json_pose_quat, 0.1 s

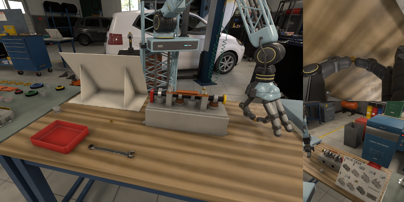R 779 240 15, 14 4 -99, 95 26 15, 6, tips 0 -17 158, 30 107 171, 0 12 160, -30 98 175. Base. Camera 1221 -312 394, -87 16 -47, 18 98 0
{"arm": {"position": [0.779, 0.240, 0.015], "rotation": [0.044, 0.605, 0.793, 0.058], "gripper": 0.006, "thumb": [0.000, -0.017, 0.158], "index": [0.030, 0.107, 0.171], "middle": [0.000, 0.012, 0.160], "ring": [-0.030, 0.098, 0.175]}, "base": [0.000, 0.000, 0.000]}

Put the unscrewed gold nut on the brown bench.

{"arm": {"position": [0.780, 0.240, 0.010], "rotation": [0.045, 0.605, 0.793, 0.060], "gripper": 0.000, "thumb": [0.000, -0.014, 0.157], "index": [0.030, 0.110, 0.169], "middle": [0.000, 0.007, 0.157], "ring": [-0.030, 0.099, 0.174]}}
